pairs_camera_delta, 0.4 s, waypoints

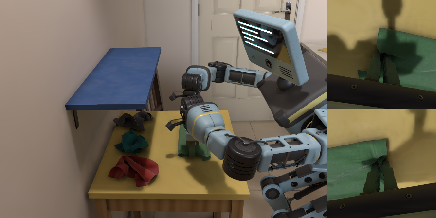R 124 77 1435, 3 92 38, 7 -38 92, 9. L 111 169 1247, 3 87 48, 6 -49 87, 8. Base. Camera 715, -5 -90 -44

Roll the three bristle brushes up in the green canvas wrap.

R: position x=+0 y=+6 z=-3 rotation rx=-0.1 ry=+0.2 rz=-0.5 grip=-6 | L: position x=+0 y=+1 z=+6 rotation rx=-0.2 ry=+0.1 rz=-0.1 grip=-8 | base forward=+0 left=+0 turn_left=+0.0
